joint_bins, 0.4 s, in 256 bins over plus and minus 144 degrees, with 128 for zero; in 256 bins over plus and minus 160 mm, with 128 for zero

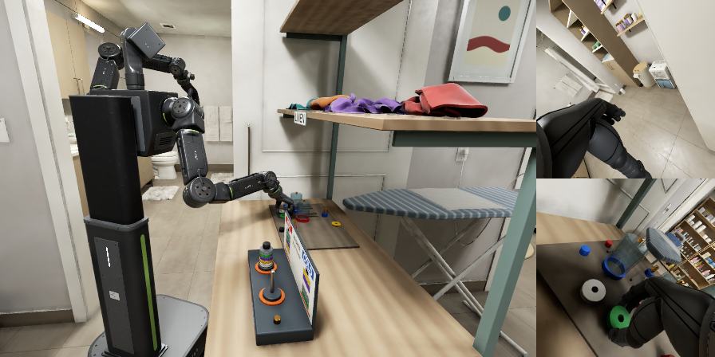R joints -29 17 42 109 17 -61 24, 265 -550 25, 0 1 -100, 62 -79 0, 30, tips 13 14 105, 20 56 106, 5 56 105, -8 34 53, -18 33 48. L joints 146 23 -116 107 103 -68 77, 473 32 492, 0 0 -100, -100 0 0, 81, tips 13 10 103, 18 -89 104, 3 -90 105, -11 -90 102, -24 -88 86. Torso joints 802. Base. Camera -781 -802 493, 92 29 -27, 31 -95 2

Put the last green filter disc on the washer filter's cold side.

119 125 135 136 135 127 126 46 128 130 127 128 126 127 128 125 128 128 128 126 128 128 126 128 128 128 128 128 128 128 255 128 128 128 128 128 128 128 128 128 128 128 128 128 128 128 128 128 128 128
